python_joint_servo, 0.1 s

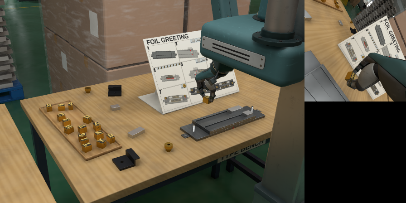R joints 14 70 137 -67 -24, 375 -77 940, 3 -26 -96, 100 9 0, 11, tips 16 27 125, 15 64 126, 6 44 67. Torso joints 912. Base. Camera -449 706 1450, 76 -49 -43, -54 -84 1
arm.servo_j([0.239, 1.220, 2.395, -1.168, -0.423])
arm.gripper.move(0.011)
arm.move_thumb(0.016, 0.027, 0.125)
arm.move_index(0.015, 0.064, 0.126)
arm.move_middle(0.006, 0.044, 0.067)
torso.move(0.912)
base.move(0.000, 0.000, 0.000)

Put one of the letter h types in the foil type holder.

arm.servo_j([0.409, 1.257, 2.403, -1.212, -0.427])
arm.gripper.move(0.000)
arm.move_thumb(0.015, 0.034, 0.123)
arm.move_index(0.015, 0.058, 0.125)
